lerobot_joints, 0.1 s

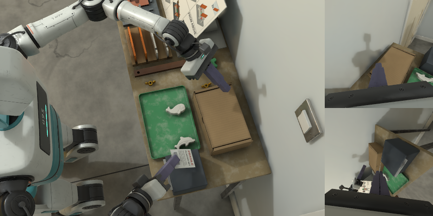R joints 45 70 -30 128 -98 50 119, 500 -168 943, 63 62 -47, -58 -4 -82, 0. L joints 92 26 -78 69 -95 55 3, 708 44 929, 56 -48 -67, -65 -76 0, 0. Torso joints 203. Base. Camera 439 -408 2033, 5 35 -93, 99 -17 -1
{"right_j1.pos": 44.5, "right_j2.pos": 70.1, "right_j3.pos": -30.3, "right_j4.pos": 128.1, "right_j5.pos": -97.9, "right_j6.pos": 49.5, "right_j7.pos": 118.8, "right_grip.pos": 0, "left_j1.pos": 91.9, "left_j2.pos": 25.6, "left_j3.pos": -78.4, "left_j4.pos": 69.4, "left_j5.pos": -95.4, "left_j6.pos": 54.5, "left_j7.pos": 3.3, "left_grip.pos": 0, "t1.pos": 202.9, "forward.pos": 0.0, "left.pos": 0.0, "turn_left.pos": 0.0}

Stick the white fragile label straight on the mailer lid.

{"right_j1.pos": 51.7, "right_j2.pos": 57.3, "right_j3.pos": -35.7, "right_j4.pos": 120.9, "right_j5.pos": -105.2, "right_j6.pos": 55.8, "right_j7.pos": 119.9, "right_grip.pos": 0, "left_j1.pos": 91.8, "left_j2.pos": 25.7, "left_j3.pos": -78.3, "left_j4.pos": 69.4, "left_j5.pos": -95.3, "left_j6.pos": 54.5, "left_j7.pos": 3.2, "left_grip.pos": 0, "t1.pos": 202.8, "forward.pos": 0.0, "left.pos": 0.0, "turn_left.pos": 0.0}
